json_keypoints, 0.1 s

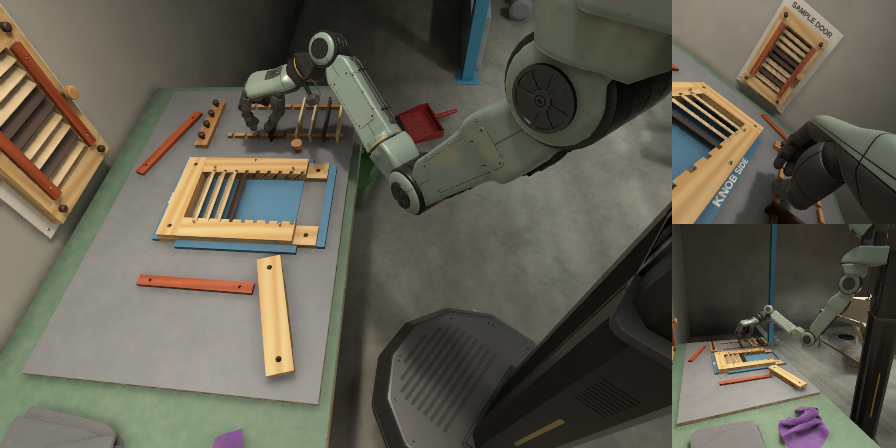R 725 -21 97, 26 18 -95, 77 55 32, 13, tips 19 40 148, 31 72 150, 8 72 150, -13 49 79. Base. Camera 16 401 746, 44 -38 -81, -74 -66 -10
{"arm": {"points": [694.3, -42.8, 210.4, 712.6, -29.9, 91.4, 738.3, -11.6, 102.0], "thumb": [19.1, 39.8, 148.4], "index": [30.7, 71.9, 149.8], "middle": [8.4, 72.3, 150.0], "ring": [-13.3, 48.9, 79.1]}, "base": [0.0, 0.0, 0.000]}

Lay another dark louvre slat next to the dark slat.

{"arm": {"points": [736.0, -74.6, 211.9, 740.7, -72.1, 90.9, 767.4, -53.4, 96.8], "thumb": [19.2, 39.4, 148.4], "index": [30.6, 71.5, 149.8], "middle": [8.4, 72.4, 150.0], "ring": [-13.3, 48.9, 79.5]}}
